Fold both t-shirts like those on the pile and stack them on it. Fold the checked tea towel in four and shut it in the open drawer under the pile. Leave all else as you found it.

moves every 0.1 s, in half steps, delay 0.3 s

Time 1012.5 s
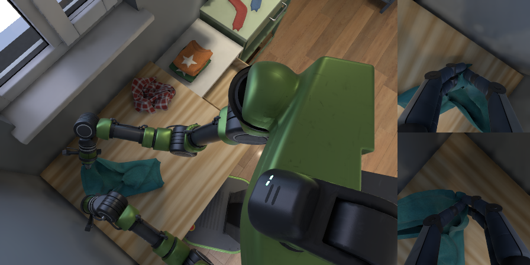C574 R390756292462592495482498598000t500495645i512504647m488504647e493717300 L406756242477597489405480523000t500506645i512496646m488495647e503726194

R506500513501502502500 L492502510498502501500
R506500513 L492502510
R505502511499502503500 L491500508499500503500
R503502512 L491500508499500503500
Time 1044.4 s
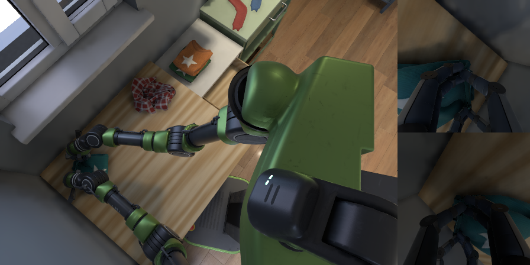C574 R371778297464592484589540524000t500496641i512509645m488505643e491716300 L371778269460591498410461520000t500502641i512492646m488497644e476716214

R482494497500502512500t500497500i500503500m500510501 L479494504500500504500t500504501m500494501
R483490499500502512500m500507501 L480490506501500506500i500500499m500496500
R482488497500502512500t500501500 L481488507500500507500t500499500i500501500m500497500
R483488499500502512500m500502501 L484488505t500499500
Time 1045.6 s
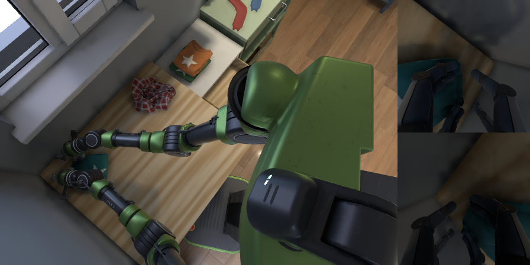C574 R362776297449585485582553521028t500478646i512521646m488524647e488714300 L362776271452588498414453520026t500522645i512479646m488478647e471711218

hold
R503494498t500496500i500504500m500504500 L502494499t500504500i500495500m500496500
R508474497501500497500t500487500i500513500m500513500 L504476500499500498500t500513500i500487500m500487500
R512452497500498496500t500484500i500516500m500517500 L509456499500500496500t500516500i500483500m500483500
R520436497503496493500 L515440498499500494500t500513500
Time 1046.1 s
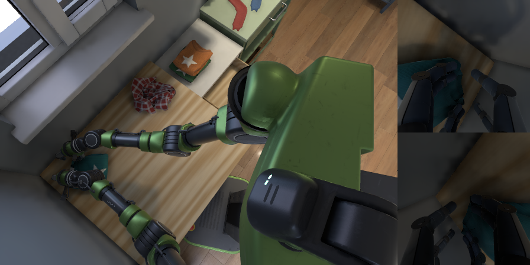C574 R362776297449585485582553521026t500478646i512521646m488521647e488714300 L362776271451587498414453520026t500522645i512479646m488479647e471712218

R525434498506492491500 L521436499499498491500
R531438500510484489500 L527438497498496489500m500497500
R534442502514478489500 L536444497499494487500
R540446503518474487500 L545446493499494487500
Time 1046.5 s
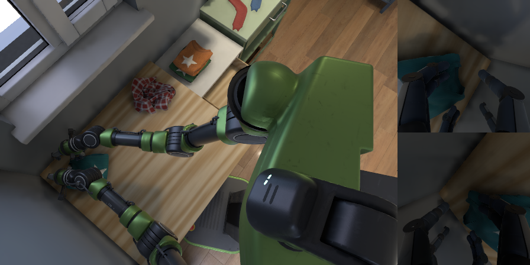C574 R364768297452586485583550523056t500463646i512536646m488536647e490715300 L363769271454589498413455520056t500537646i512464647m488464647e472713217

R545446505519474486500 L554446492498494485500
R551448506521472485500 L564448488496494486500
R555454505519472486500 L571452486496492486500
R558460506519472486500 L578458484496492486500
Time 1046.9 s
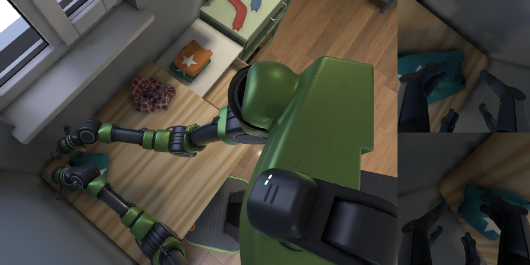C574 R370759297460591487583542538059t500461646i512538646m488538647e493717300 L370759270461592495409462517059t500539646i512462646m488462647e475715216

R560468509519474486500 L583466481498492485500
R560474509518474487500 L584472480499494487500
R560480509516476488500 L586480479499494487500
R557486509515478490500 L583486481498494489500
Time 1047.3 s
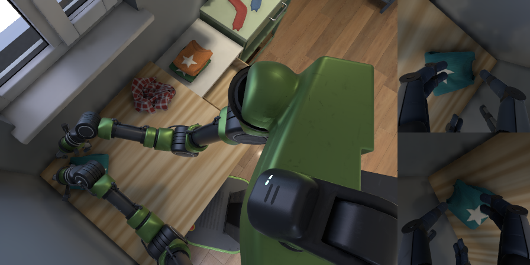C574 R380751299470595493578529556059t500461646i512538646m488538647e495718300 L382751268469595492406470514059t500539646i512462646m488462647e480717214

R552492508514482492500 L575492484496494490500
R535496504509488492500 L549496488
L525498494
hold
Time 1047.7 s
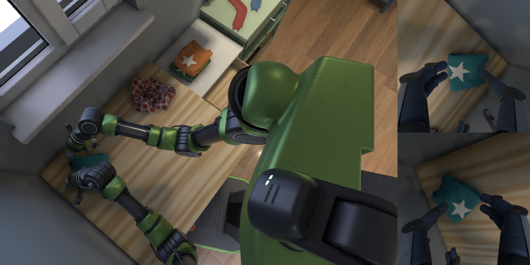C574 R390748301477597499571518569059t500461646i512538646m488538647e498719300 L397748264476597490403477511059t500539646i512462646m488462647e487721210

R500500500500500500500
hold
R502498499
R503496498500498500500t500504500i500496500m500496500 L503498498
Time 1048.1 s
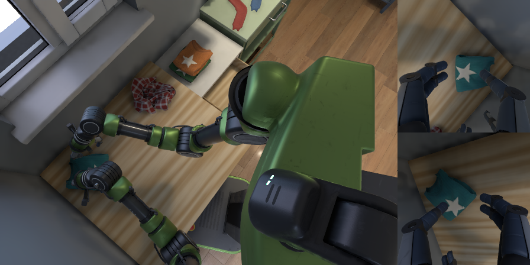C574 R393748301480598501568514572059t500461646i512538646m488538647e499720300 L402748263478597489403479510059t500539646i512462646m488462647e490722209

R502498496503492501500t500511500i500488500m500488500 L506496494502496499500
R502498496506484501500t500507499i500495500m500495500 L506494491503494498500
R502500496507476503500t500502500 L508494490505492497500
R503498498507472503500t500502500i500499500m500498500 L510494489505492497500
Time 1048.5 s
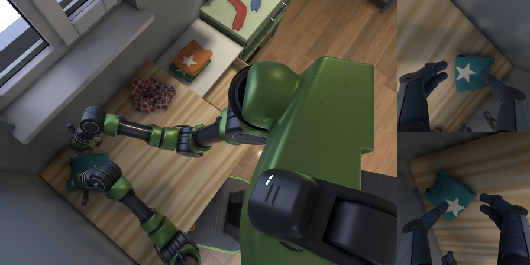C574 R393748301479598501568514572056t500463646i512536646m488537647e499720300 L402748263478597489403479510059t500539646i512462646m488462647e490722209

R506500499507470503500t500511497i500491498m500490498 L511494488505490497500
R505500497508470505500t500503500i500497500m500496500 L512492485505490497500
R505502497509468504500t500502500i500498500m500498500 L512492485505490497500
R505500497509466504500t500510498i500492499m500492498 L512492485505490497500
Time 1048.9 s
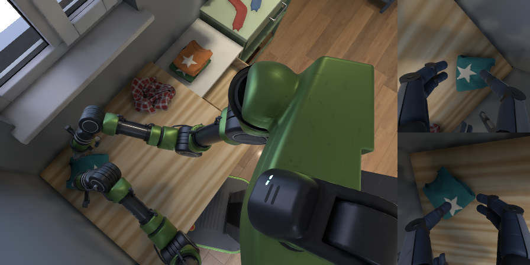C574 R393748301478597501557512581045t500469645i512531646m488531647e498719301 L403747262480598491402481504059t500539646i512462646m488462647e490722208

R505502497509464504500t500499501i500499501m500500501 L513492487506488499500
R505502497509464504500t500505499i500496499m500495499 L513490487508488497500
R507502496509462504500t500494502i500503501m500503501 L515490486507488496500
R507502496511462503500t500496501 L515490486507488496500
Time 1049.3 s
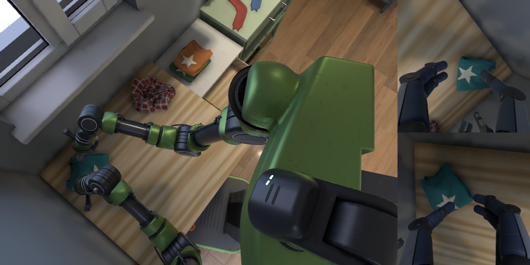C574 R394748300475597502539508592029t500478644i512524646m488524646e497719301 L405746259483598493402482498059t500539646i512462646m488462647e491722207

R507502496511460503500 L517492485507486496500
R507504496512460504500 L515492483507486496500
R507504496510458505500m500501500 L515492483507486496500
R507504496512458504500 L517492485507486496500
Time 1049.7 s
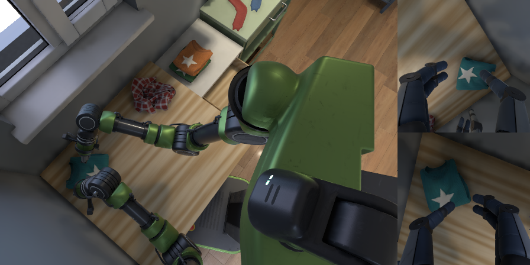C574 R395749300473596502517503598033t500474645i512525646m488525646e496718302 L407744257485599496402485490059t500539646i512462646m488462647e491723206

R506504494511460503500 L518492484507486496500
R507504493512460504500 L518492484508486497500
R506504491512462504500 L518492484508486497500
R508506490513464506500 L519492486508486497500
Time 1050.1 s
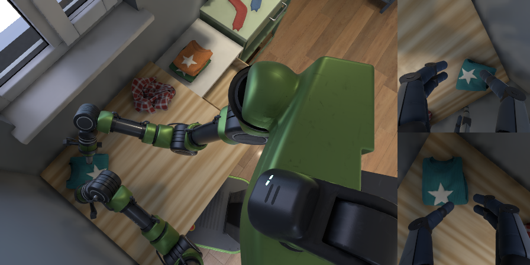C574 R395750299470595501492496600035t500473646i512526647m488526646e494717302 L410743255488599499403488480059t500539646i512462646m488462647e492723205

R507508489513466506500 L521494485507486496500
R506510487514466508500 L521494485508486495500
R505510485516466511500 L521494485507484496500
R504510483516466514500 L519494486508484497500
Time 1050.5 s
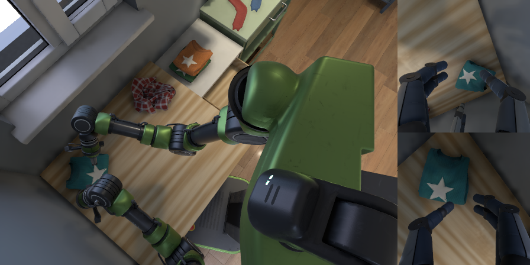C574 R396751298466594501470488595035t500473646i512526647m488526646e493717301 L413742252490599503405491472059t500539646i512462646m488462647e494724203

R504510481516468514500 L519494486507484500500
R504510481516468514500 L522496486506484501500
R504512481516468514500 L522496486504484502500
R504512481516468514500 L522494486504484502500
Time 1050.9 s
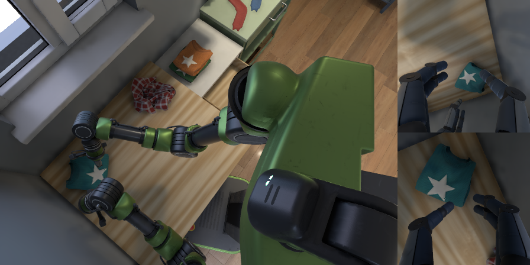C574 R397753296460592502452477585035t500473646i512526647m488526646e494717300 L416741250491599507407494462059t500539646i512462646m488462647e495724201

R503514479516468511500 L522494486505486504500
R503514479517468508500 L522496486507486503500
R502516480518468505500 L522496486507484503500
R503516482517468504500 L522496486506484501500
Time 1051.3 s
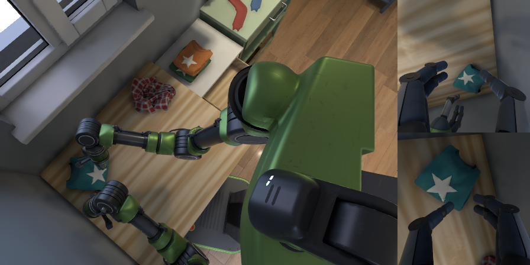C574 R397755292452588502439465571035t500473646i512526647m488526646e497719298 L419740247489599509412494453059t500539646i512462646m488462647e498725199

R502516485517468504500 L523496488504484502500
R504516483515470505500 L521496489504486502500
R503516486514472503500 L521496489504486502500
R504516488513476501500 L521496489506486501500
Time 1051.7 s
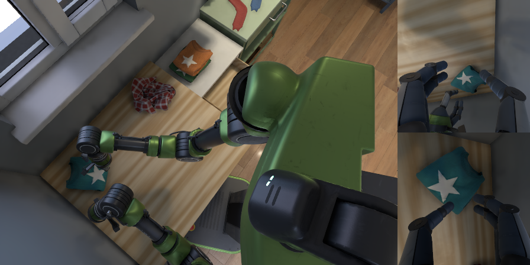C574 R397758289449586501428456554035t500473646i512526647m488526646e498719296 L423740245487598511416495445059t500539646i512462646m488462647e501726197

R504518488514478500500 L521496489506486501500
R504520488513480499500 L521498489504486502500
R504522488512480500500 L521498489504486502500
R503522489511482498500 L520498490504486502500
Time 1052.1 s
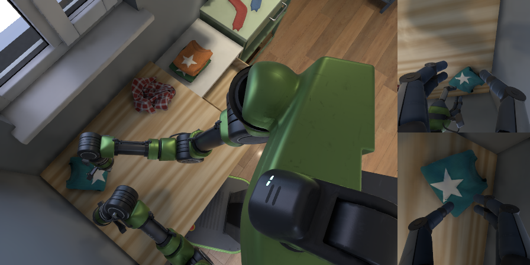C574 R397761287447585500421451538035t500473646i512526647m488526646e498719294 L426739243484598513422496438059t500539646i512462646m488462647e504726194

R504524491510482496500 L520498490504488502500
R504524491510482494500 L518498491504488502500
R503524493511484491500 L518498491504488502500
R502524492511484491500 L518498491504488502500
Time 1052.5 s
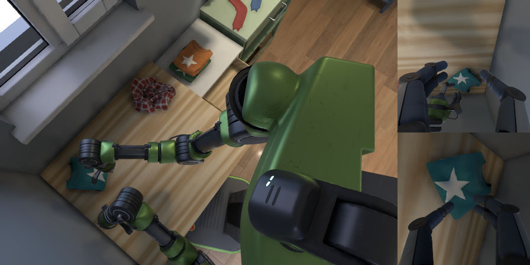C574 R397765284448585500417450524035t500473646i512526647m488526646e498719293 L430739242482597514427496431059t500539646i512462646m488462647e506726192

R502522492509484492500 L517498494504490502500
R502522492510484494500 L517498494504490502500
R503522493507486493500 L516498492503490501500
R504520495507488493500 L515498493503492501500
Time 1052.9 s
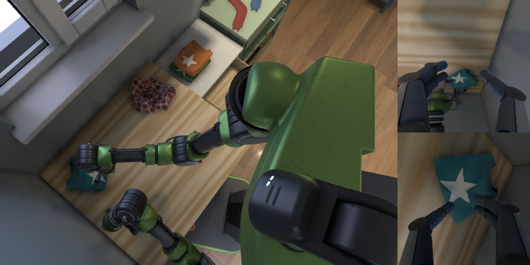C574 R398770283452588500413453512035t500473646i512526647m488526646e495718292 L432739240479597515433497426059t500539646i512462646m488462647e508727190

L510498496
hold
R502500499
hold
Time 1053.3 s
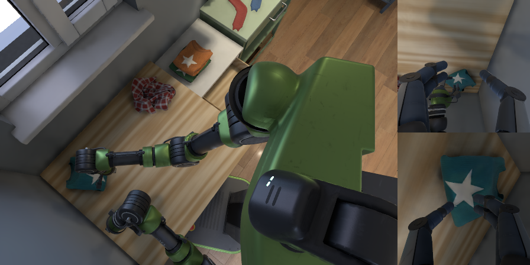C574 R398774282456590501410456503035t500473646i512526647m488526646e493717291 L435739239478596515437498423059t500539646i512462646m488462647e510727189

hold
R502498499
hold
R502502499501500497500
R504506500502500492500
R504512500500500486500
R506518501500500481500
R503522501500500481500
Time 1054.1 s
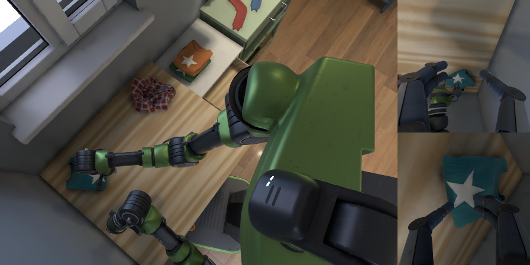C574 R398775282457590501410457502035t500473646i512526647m488526646e492717290 L435739239478596516437498423059t500539646i512462646m488462647e510727188

R503524501500500481500
R500522500499500484500
R500522500499500484500
R503516501500500488500
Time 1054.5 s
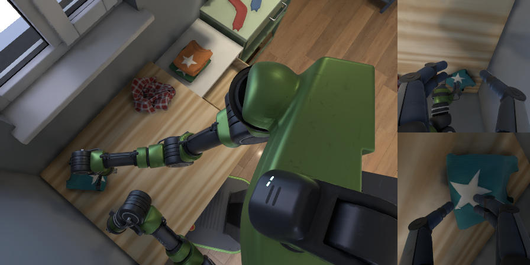C574 R399778282466594501406466502035t500473646i512526647m488526646e487714290 L435739239478596516437498423059t500539646i512462646m488462647e510727188

R503508501
R503502501
hold
hold
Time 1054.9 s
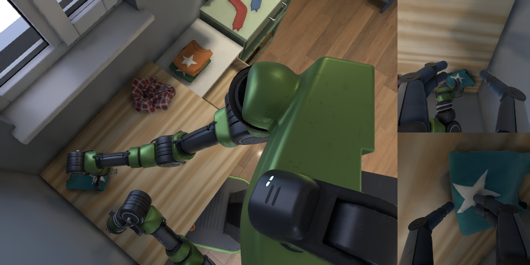C574 R399782282475597501403475502035t500473646i512526647m488526646e480709290 L435739239478596516437498423059t500539646i512462646m488462647e510727188

hold
R500500500
R500504500
R500506500
R500506500
R500504500
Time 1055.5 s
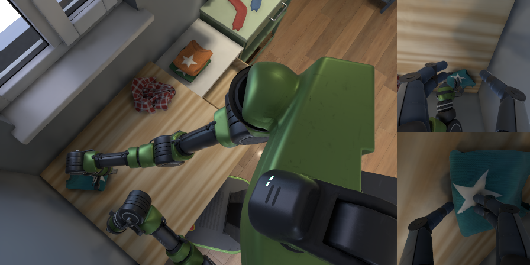C574 R399782282476597501403476502035t500473646i512526647m488526646e480709290 L435739239478596516437498423059t500539646i512462646m488462647e510727188

R500506500
R502506499
R502506499
hold
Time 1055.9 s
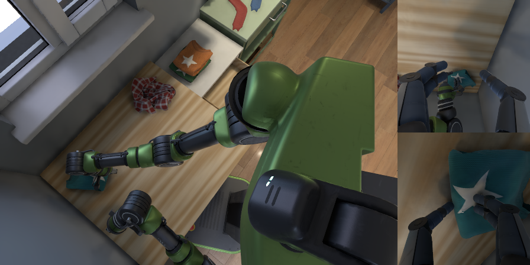C574 R398784282476597501403476502035t500473646i512526647m488526646e479709290 L435739239478596516437498423059t500539646i512462646m488462647e510727188

hold
hold
hold
L502500499
Rt500499501
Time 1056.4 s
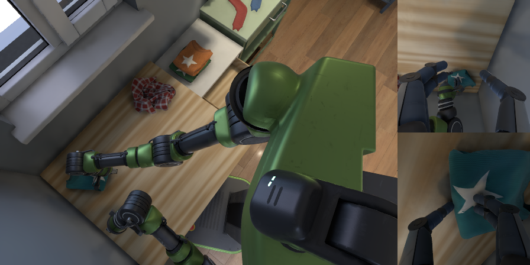C574 R398784282477597501403477502035t500474645i512526647m488526646e479708290 L435739239478596516437498423059t500539646i512462646m488462647e510727188

hold
Rt500498501
hold
hold
R500506500
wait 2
Rt500499500
R500506500t500506499i500495499m500496499
R497506499t500513497i500490498m500491498
R496504500t500521492i500484495m500484495
R496502500t500523490i500481494m500481494
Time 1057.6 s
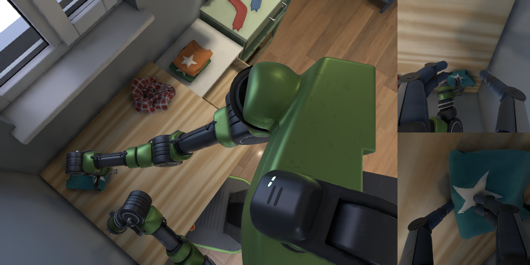C574 R398784282477597501403477502035t500473645i512526647m488526646e478708290 L435739239478596516437498423059t500539646i512462646m488462647e510727188

R496500500t500518492i500483494m500483495
R497502499t500511497i500488497
R497504499t500508498
R497504499t500510497i500489497m500489497
